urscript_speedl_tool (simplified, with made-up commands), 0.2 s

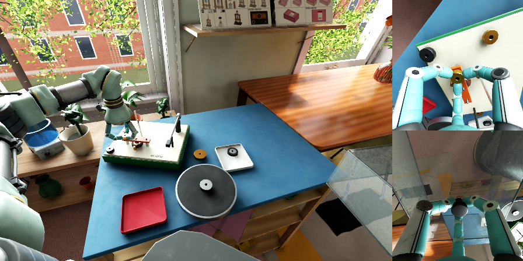R 455 231 119, 0 100 0, -91 0 41, 15, tips 0 -13 144, 14 10 144, -13 10 145. L -284 451 529, 0 100 0, -9 0 100, 21, tips 0 19 133, 16 -9 133, -16 -10 132. Base. Head 24 38. Camera 532, 0 62 79, 100 0 0

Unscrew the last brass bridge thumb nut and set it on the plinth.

right: speedl(in_tool([0.000, 0.000, 0.000, 0.00, 0.00, 0.00]), a=5)
right: rq_move(180)
right: set_thumb([0.000, 0.000, 0.000])
right: set_index([0.000, 0.000, 0.000])
right: set_middle([0.000, 0.000, 0.000])
left: speedl(in_tool([0.000, -0.003, -0.001, 0.01, 0.00, -2.10]), a=5)
left: rq_move(246)
left: set_thumb([0.000, -0.014, -0.009])
left: set_index([-0.021, 0.012, -0.015])
left: set_middle([0.013, 0.007, -0.011])
set_base([0.000, 0.000, 0.00])
set_head([0.00, 0.00])
